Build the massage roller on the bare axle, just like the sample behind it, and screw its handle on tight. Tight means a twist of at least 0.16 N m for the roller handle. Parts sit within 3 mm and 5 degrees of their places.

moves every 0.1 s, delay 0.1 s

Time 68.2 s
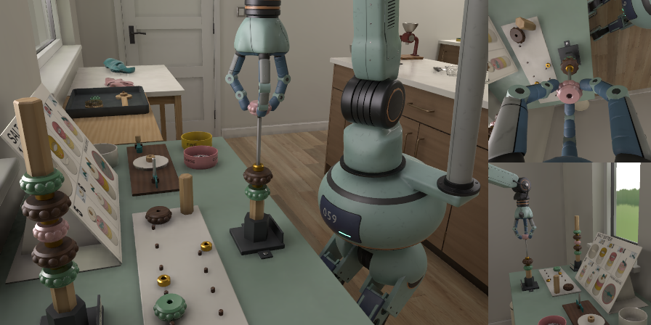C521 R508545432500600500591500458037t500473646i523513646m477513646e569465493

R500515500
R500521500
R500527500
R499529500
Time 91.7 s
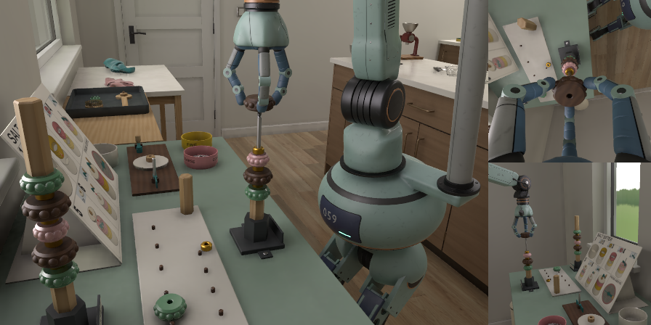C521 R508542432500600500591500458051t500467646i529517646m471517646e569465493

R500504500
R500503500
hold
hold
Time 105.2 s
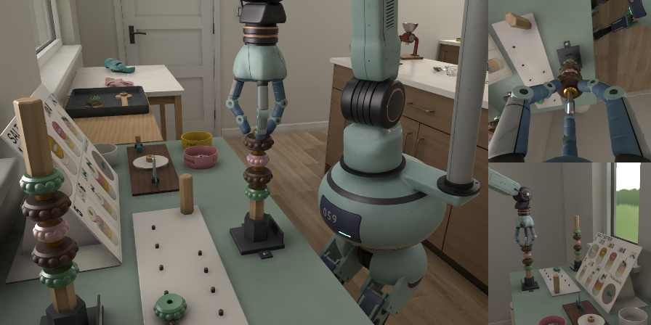C521 R508555432500600500591500458030t500476647i520512646m480512646e567465491

R500488500
R500478500
R500471500t500494500i506503500m494503500
R500471497500502500500t500485500i514508500m486508500
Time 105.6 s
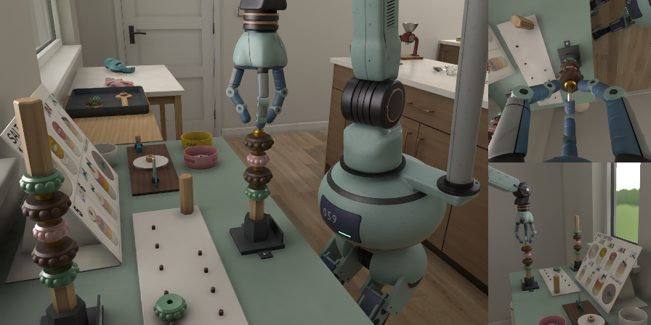C521 R508548432500600500591500458030t500476647i520512646m480512646e568465492

R500477493501503500500
R500489487501506499500
R499501481500509499500i504502500m496502500
R496513472500512499500t500499500
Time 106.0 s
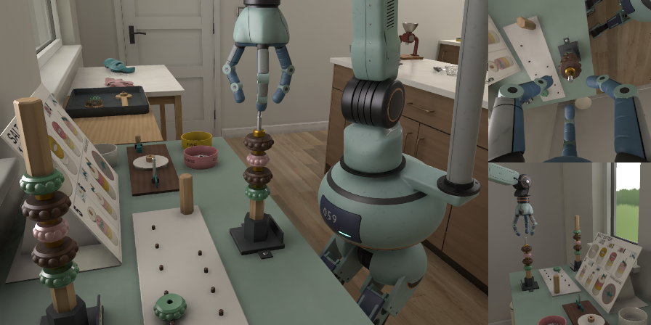C521 R508541428501600500588500452060t500462647i533519646m467519646e567465491

R492523465500513499500
R485530463500510500500
R479534464500506500500
R476535466500503500500
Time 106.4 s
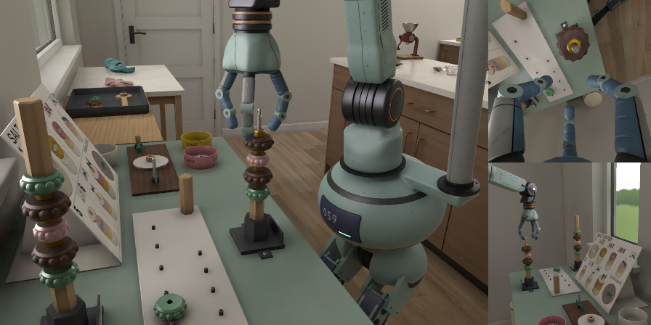C521 R503551414501600501579500438061t500461647i534519646m466519646e558469481

R474535468499502501500
R474535468499502501500
R475535468499502501500
R475535468499502501500
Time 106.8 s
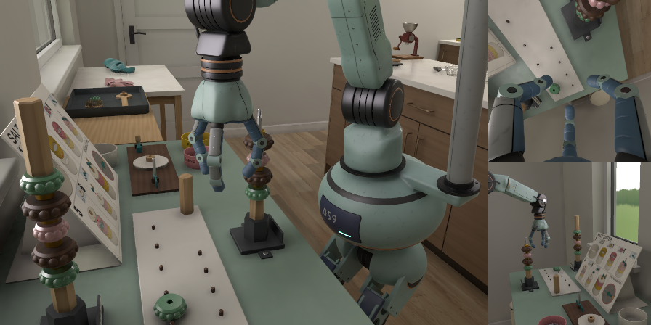C521 R492566400501600501576500436061t500461647i534519646m466519646e546478465

R474536468499502501500
R474535469499502501500
R475535470499502501500
R478532473
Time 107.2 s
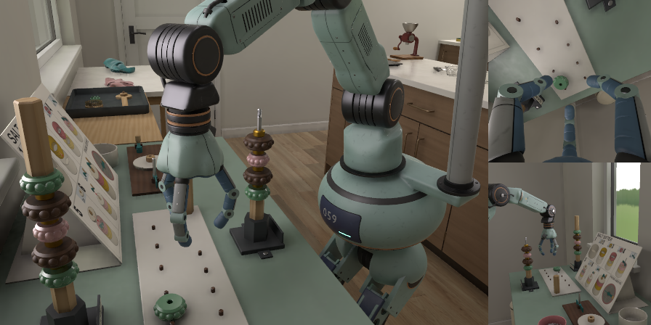C521 R481582386501600501574500433061t500461647i534519646m466519646e535492451

R482529477499501501500
R488525485
R493522492
R497515497500500501500
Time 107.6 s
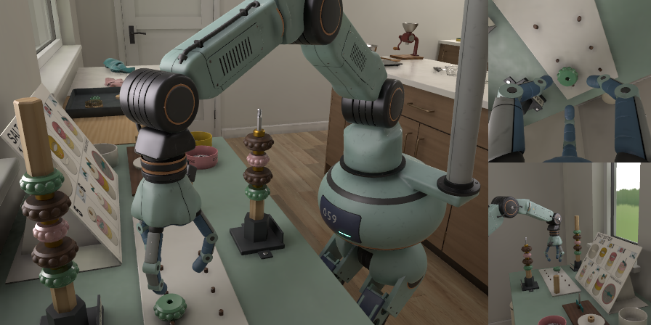C521 R475594377500600500573500432061t500461647i534519646m466519646e528506442

R499510499
hold
R500501500
hold
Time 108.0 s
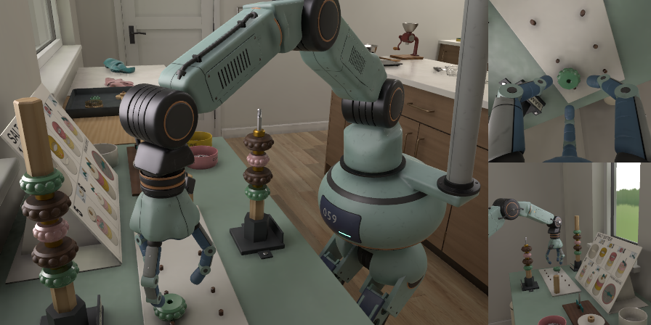C521 R474598377500600500573501432061t500461647i534519646m466519646e527509440

hold
R500502500
R500505500
R499510501
R499515502
R499517501
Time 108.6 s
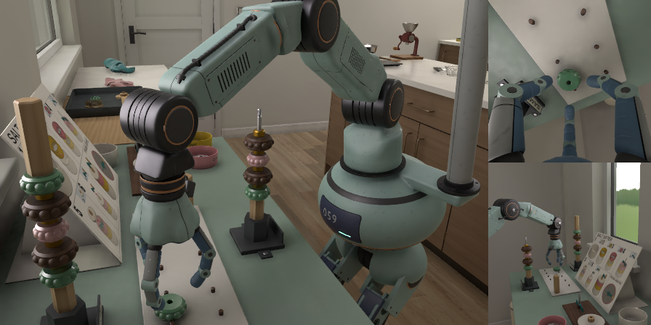C521 R474600377500600500573501432061t500461647i534519646m466519646e527509440

R499516500
R499513500
R500511500
R500508500
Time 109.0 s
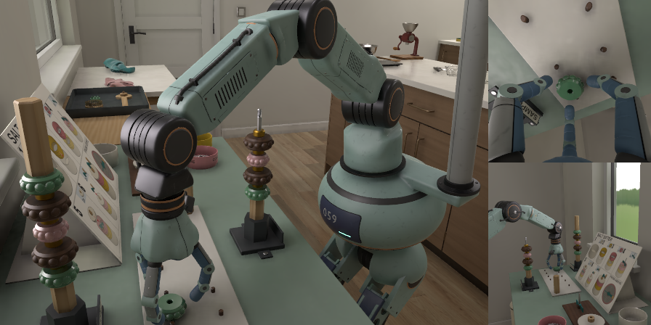C521 R473607377500600500573500432061t500461647i534519646m466519646e526512439

R500505500
hold
hold
Rt500506500i496498500m504498500
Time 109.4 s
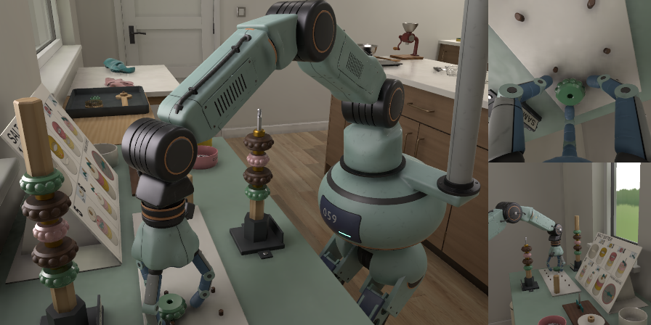C521 R473609377500600500573501432061t500461647i534519646m466519646e525513439

hold
Rt500506500i496498500m504498500
Rt500506500i496498500m504498500
Rt500506500i496498500m504498500
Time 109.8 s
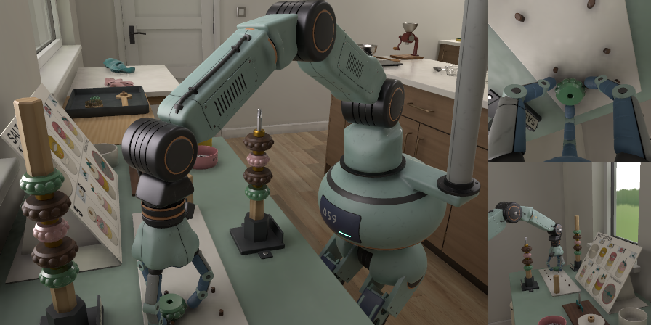C521 R473609377500600500573501432051t500468647i530517646m470517646e525513439

Rt500506500i496498500m504498500
Rt500502499i500499500m500499500
Rt500504498i495497498m505497498
Rt500507497i491494497m509494497
Rt500510497i489493496m512493496
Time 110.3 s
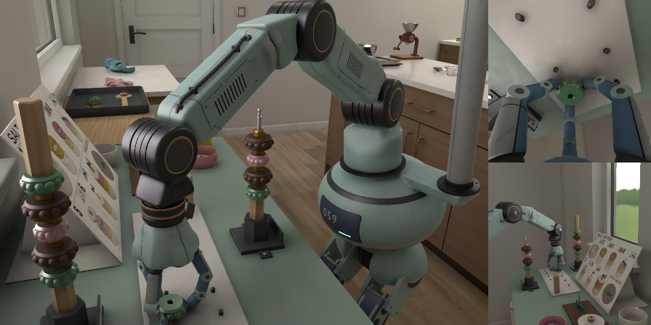C521 R473609377500600500573501432047t500471647i528516646m472517647e525513439

Rt500509497m511493496
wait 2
R500494500t500511496i486492495m513492495
R501487501t500512496m514491495
R503477505
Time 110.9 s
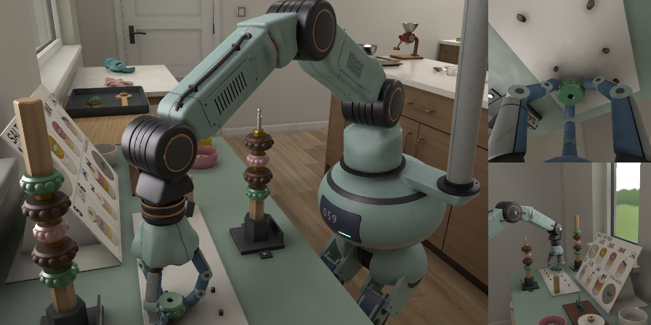C521 R473607377500600500573501432044t500472646i527516646m473516646e526512439

R507469510
R512461518500498499500
R516458525500497499500
R518458528500497500500
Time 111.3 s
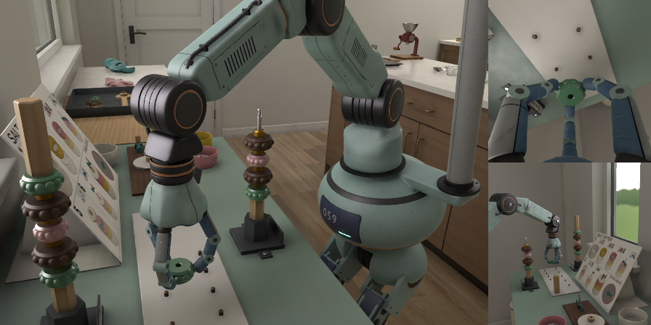C521 R477593383500600500575500433044t500472646i527516646m473516646e529502444

R519458529500496500500
R519457530501496499500
R519457530501496499500
R518458529501497499500
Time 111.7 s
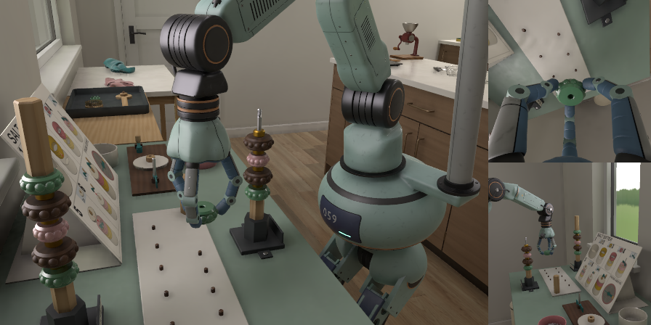C521 R486575396500600500578500438044t500472646i527516646m473516646e538486457

R519458530501497499500
R519459531501496500500
R519459532500495500500
R519462533500494499500
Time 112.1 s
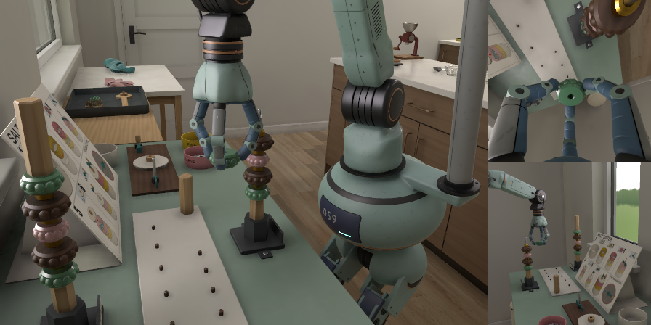C521 R494557409500600500581500442044t500472646i527516646m473516646e549475470

R520463534501494499500i486491495m515492495
R519467533501493500500
R517473531501493500500
R514479527500493500500
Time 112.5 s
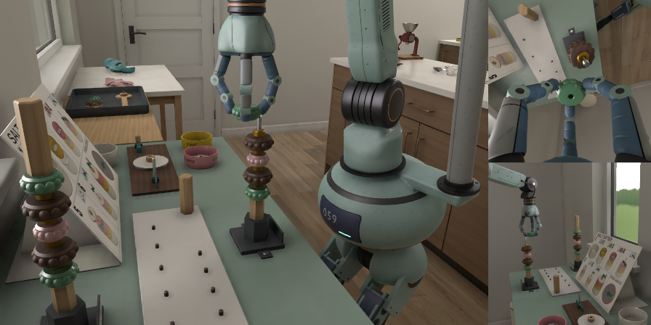C521 R503542423500600500587500450044t500472646i527516646m473516646e561467484

R512486522500494500500
R508496516501496500500
R505504510501497500500
R503509505
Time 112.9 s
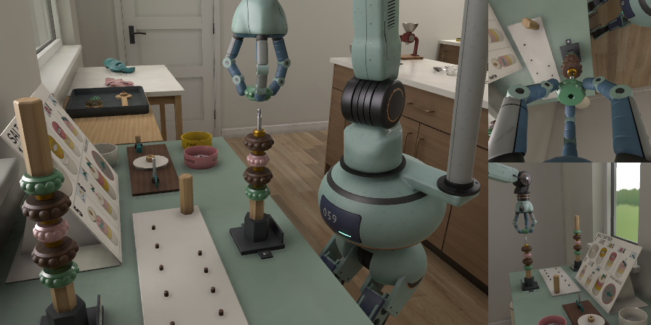C521 R507538432500600500590500457044t500472646i527516646m473516646e568465493

R501508502
R500504500
hold
hold
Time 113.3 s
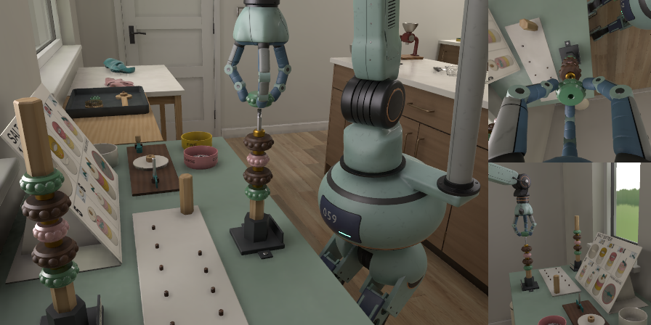C521 R508540432500600500591500458044t500472646i527516646m473516646e569465493

hold
R499501500
R499503500
R499504500
R500504500
R500504500
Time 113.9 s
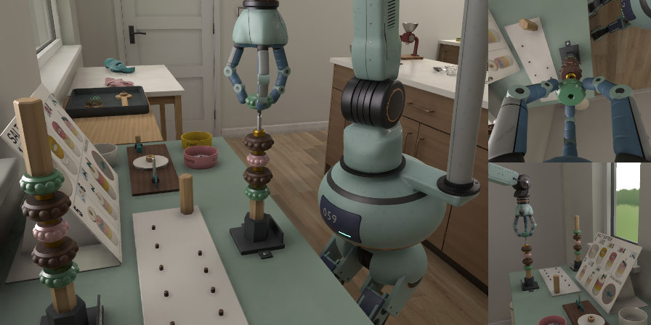C521 R507541432500600500591500458044t500472646i527516646m473516646e569465493

R500505500
R500505500
R500504500
R500503500
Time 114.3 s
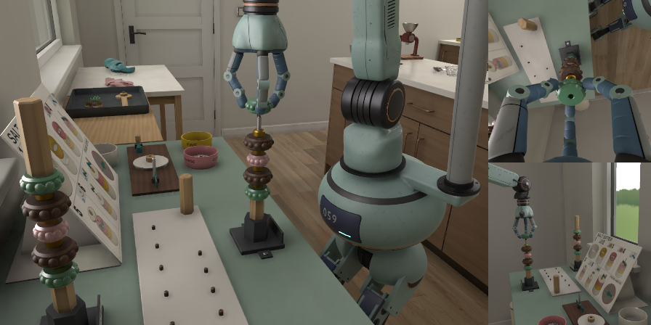C521 R507544432500600500591500458044t500472646i527516646m473516646e569465493

hold
Rt500511496i485492494m514491494
hold
hold
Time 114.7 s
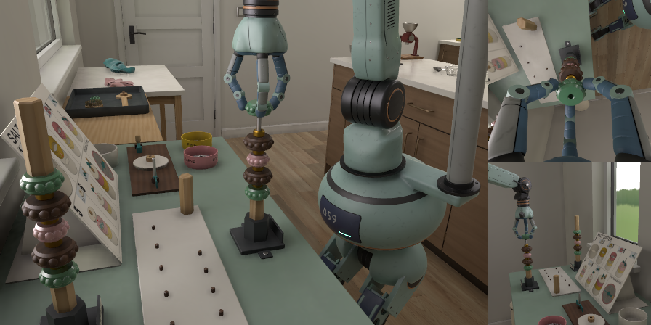C521 R507544432500600500591500458044t500472646i527516646m473516646e568465493

R500502500
R500505500
R500509500
R500512500
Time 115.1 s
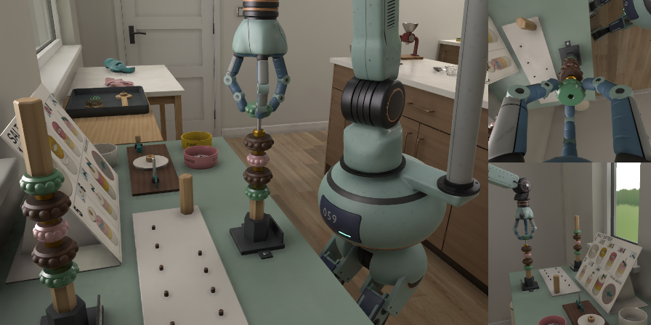C521 R507545432500600500591500458044t500472646i526516646m473516646e568465492

R500512500
R500509500
R500506500
R500504500t500509497i489494496m511493496
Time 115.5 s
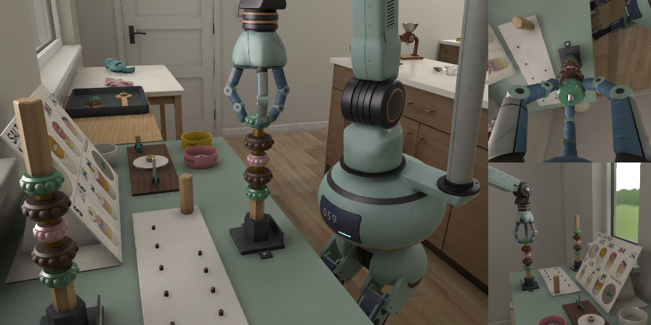C521 R507550432500600500591500458044t500472646i526516646m473516646e567465492

Rt500503499i496498499m504498499
Rt500499500i501500500m499501500
R500500500t500497500i503501500m498501500
Rt500495500i504502500m496502500
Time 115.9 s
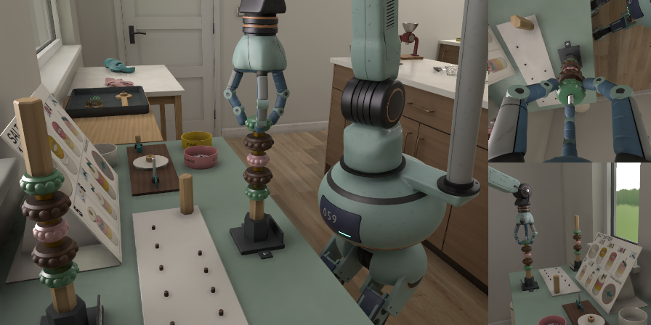C521 R507551432500600500591500458046t500471647i527517646m472516646e567465491

Rt500491500i506503500m494503500
Rt500493500i503502500m497502500
Rt500496500
hold
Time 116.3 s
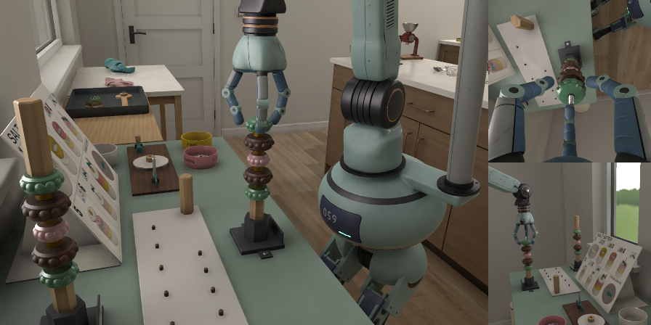C521 R507551432500600500591500458059t500463647i532519646m467519646e567465491

hold
R500494500
R500487500
R500479501
R499475501t500505500i496497500m504497500
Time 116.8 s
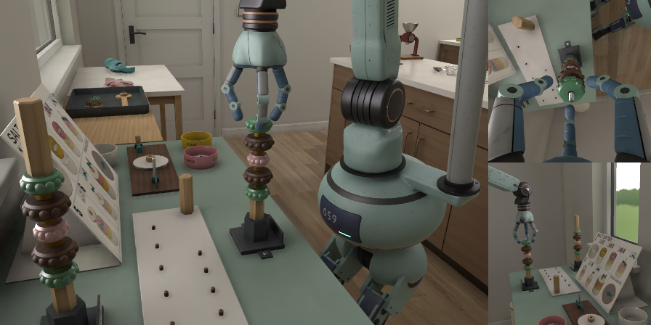C521 R507549432500600500591500458060t500462647i532519646m467519646e568465492

R495480503
R490490505500499500500t500505500m504497500
R483503509500498500500t500505500i496498500m504498500
R476515513500498500500i496498500m504498500
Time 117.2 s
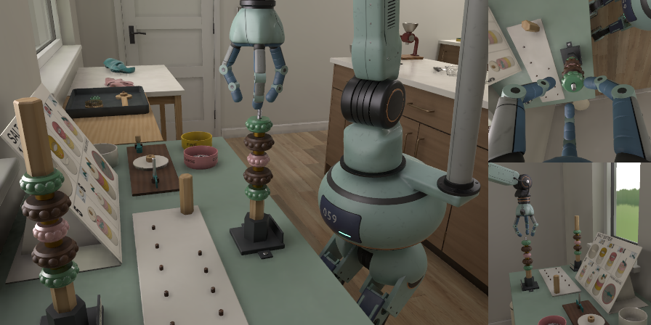C521 R505541434500600500591500458051t500467647i529517646m471517646e569465493

R470526518500497500500t500503499i496498499m504498499
R466532522500495500500t500501500i498499500m502499500
R464536525500494500500t500505499i496497499m505497499
R465537525500494501500t500499500i501500500m499500500
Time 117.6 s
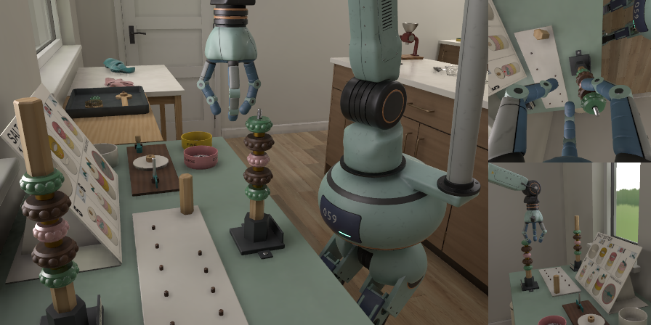C521 R493550441501600499593499463042t500471646i525515646m475515646e563466489

R465537525501494501500t500499501i501500501m499500501
R466535524501494501500t500498501
R469533521500494501500
R474530518500495501500
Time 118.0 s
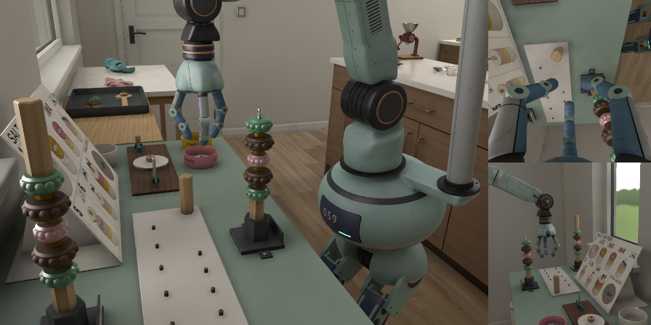C521 R478566452501600500596499472042t500471647i525514647m474514647e551470484

R483527512
R491523507500499501500
R497517503500499501500
R499511501
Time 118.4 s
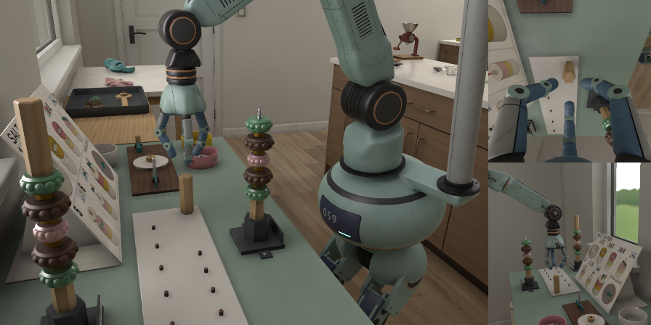C521 R470578458501600499597499476042t500471647i526514647m474514647e542474483

hold
hold
hold
R500503500
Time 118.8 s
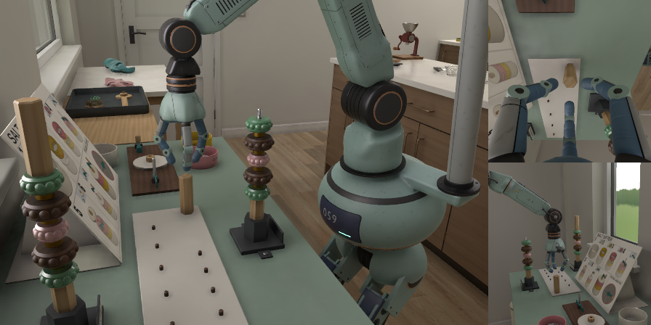C521 R470581458500600500597500477042t500471647i526514647m474514647e541474482

R500506500
R500511500
R500516500
R500521501
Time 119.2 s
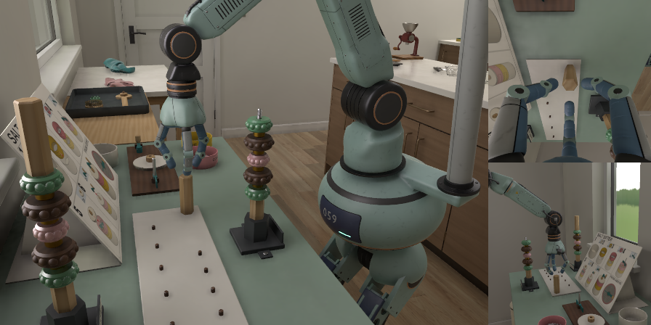C521 R470585458500600500597500477042t500471647i526514647m474514647e540475482

R500523501
R500523500
R500524500
R500522500
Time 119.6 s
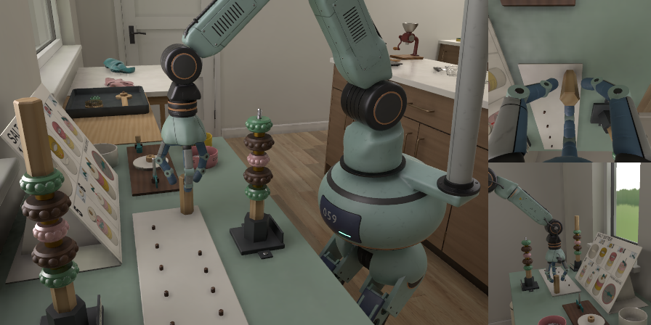C521 R470595458500600500597500477042t500471647i525514647m474514647e536478480

R500519500
R500515500
R500511500
R500508500
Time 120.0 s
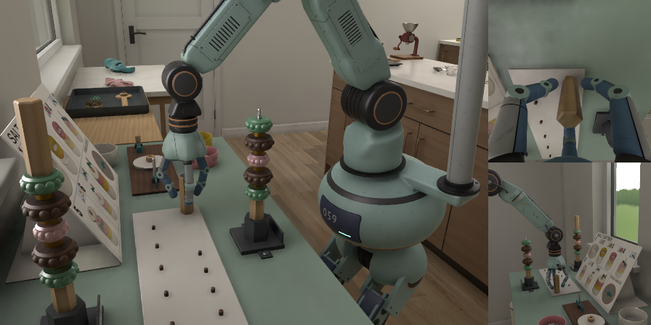C521 R470602458500600500597500477042t500471647i525514647m474514647e532481479

R500505500
hold
hold
Rt500506500i495497500m505497500
hold
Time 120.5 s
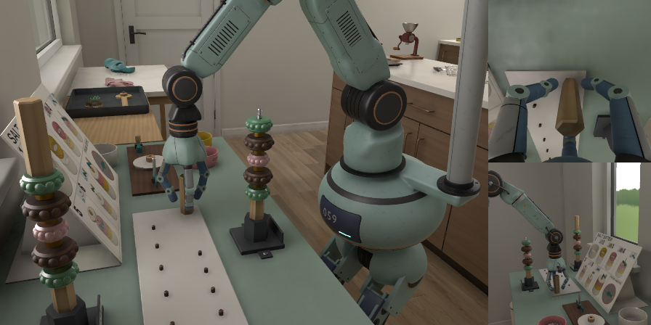C521 R470604458500600499597500477042t500471647i525514647m474514647e530482478

Rt500506500i495497500m506497500
Rt500506500i495497500m506497500
Rt500506500i495497500m506497500
Rt500506500i495497500m506497500
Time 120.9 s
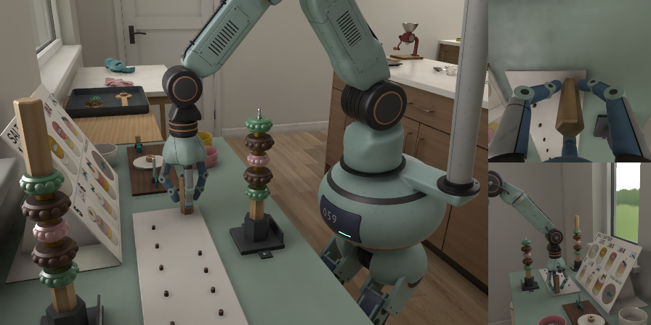C521 R470604458500600499597500477029t500478647i520511647m480511647e530482478

Rt500506499i495497499m501499499
Rt500503498i496498498m505497497
Rt500508496i490495495m512493494
Rt500510495i488493493m515491492
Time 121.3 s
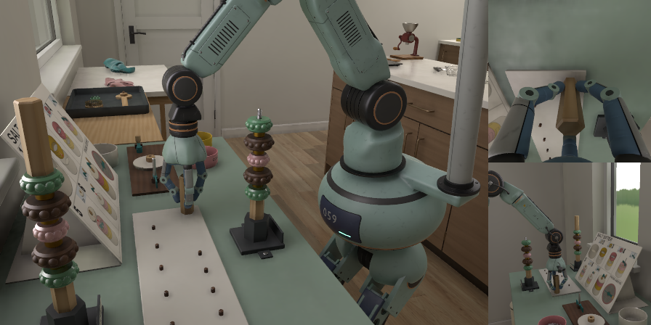C521 R470604458500600499597500477023t500482647i517510647m482510647e530482478

Rm514492493
Rt500509496
hold
hold
R500494500t500511495i486492493m515491492
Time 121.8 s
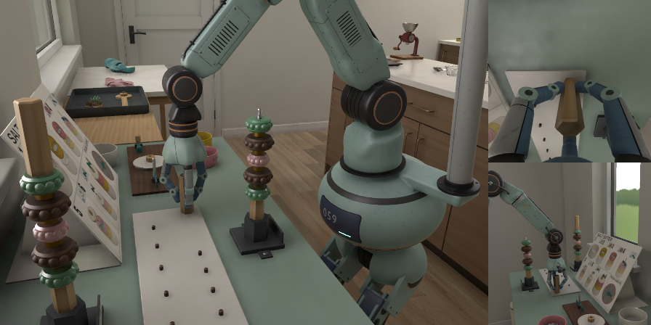C521 R470604458500600499597500477021t500483647i516509646m483510647e530482478

R501487500m516491492
R503475498
R507465495501501500500
R513457491501502500500t500512495
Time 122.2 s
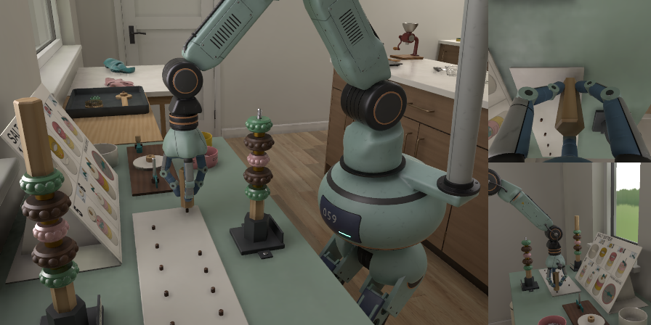C521 R470598458500600499597500477021t500483647i516509646m483510647e534479479

R518452488500503500500
R521450487500504500500t500513494i483491491m517490491
R521451487500504499500t500515493i481490490m519488489
R521451486500504499500t500516492i480489488m521487488
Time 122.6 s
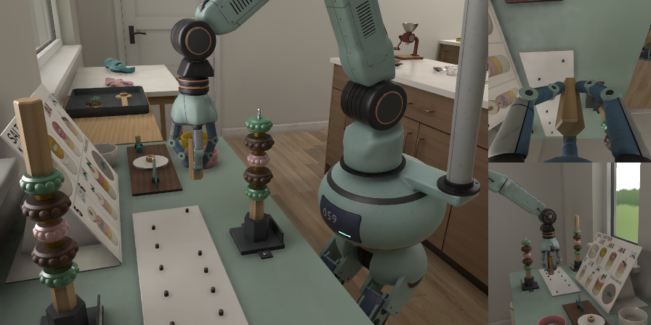C521 R477578453499600500596501473020t500483647i516509646m483510647e547472483

R521451485500504500500
R521452486500503500500
R522452486500503499500
R523453485500504499500
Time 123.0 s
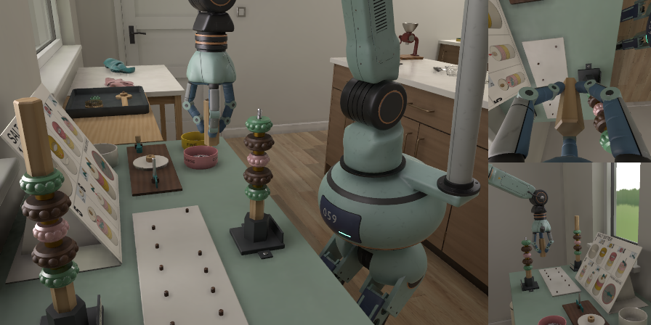C521 R486557447498600500594502467020t500483646i516509646m483509647e560467487

R524454483500504499500
R526462482500504499500
R528470481500503499500
R526480482500503499500
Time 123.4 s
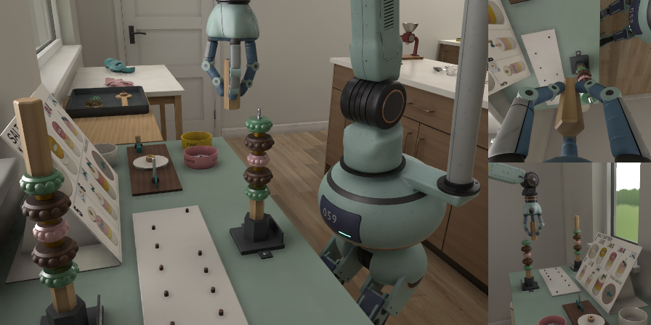C521 R497538440499600501592501462020t500483646i516509646m483509647e567465491

R522487484
R516498489499502499500
R510506493t500514493i483491491m518489490
R505509497t500511495i486492493m515491492
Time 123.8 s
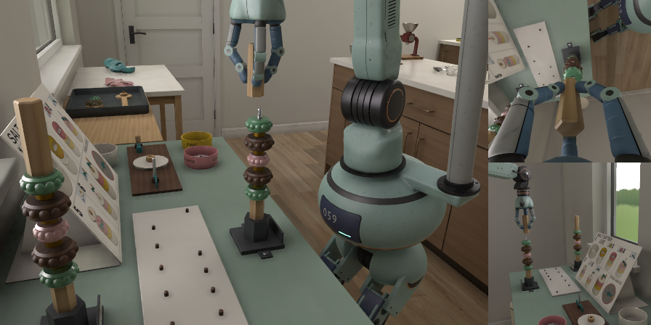C521 R507532433499600501591501458020t500483646i516509646m483509647e570465494

R501509499
hold
hold
hold
